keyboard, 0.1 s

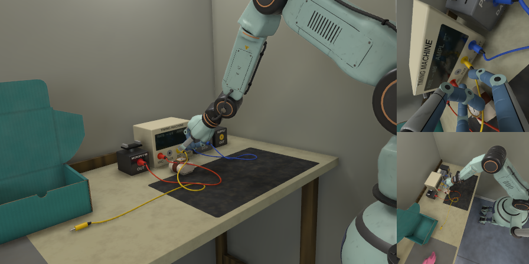R -66 315 1091, -59 63 50, 38 77 -52, 31, tips 0 28 103, 18 10 146, -19 10 147. Base. Camera 391, -1 24 97, 100 5 0

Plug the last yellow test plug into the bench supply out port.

> a8 r7 s19 q3
